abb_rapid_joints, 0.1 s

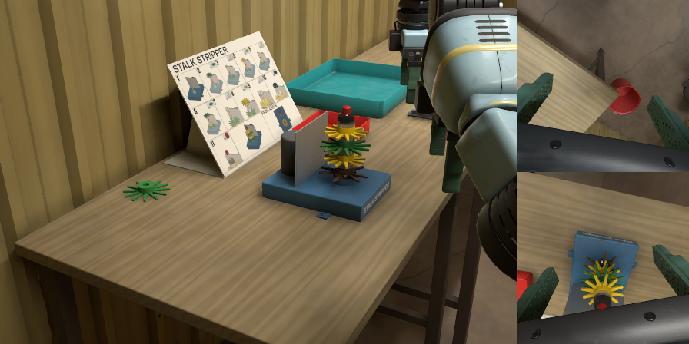R joints 15 128 33 106 128 -90 33, 432 -357 267, 0 0 -100, 0 100 0, 110. L joints 138 18 -67 97 -70 115 -93, 428 57 287, 0 0 -100, 0 100 0, 110. Torso joints 342. Base. Camera 580 825 629, 12 -90 -42, -99 -12 -2
T_ROB_R: MoveAbsJ [14.9,128.1,33.3,106.1,128.0,-90.2,32.9], vmax, fine, tool0;
T_ROB_R: g_MoveTo 110.0;
T_ROB_L: MoveAbsJ [137.6,17.9,-66.6,96.8,-69.6,115.2,-93.3], vmax, fine, tool0;
T_ROB_L: g_MoveTo 110.0;
Set_torso [341.9];
Set_base [0.0,0.0,0.0];

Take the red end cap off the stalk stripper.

T_ROB_R: MoveAbsJ [14.8,128.5,33.3,105.4,128.3,-90.3,33.3], vmax, fine, tool0;
Set_base [0.1,-0.2,0.0];
